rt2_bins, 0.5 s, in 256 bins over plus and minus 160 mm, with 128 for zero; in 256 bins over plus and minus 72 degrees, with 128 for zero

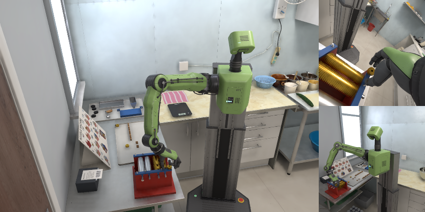R 409 -333 1001, 4 -4 -100, -35 93 -5, 49, tips 15 15 125, 24 78 126, 6 79 125, -10 42 61. Base. Camera 1461 -191 1973, -86 -15 -49, -15 99 -3

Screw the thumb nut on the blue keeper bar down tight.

0 127 131 126 127 129 129 123 128 128 128 127 128 128 128 128 128 128 128 130 128 128 128
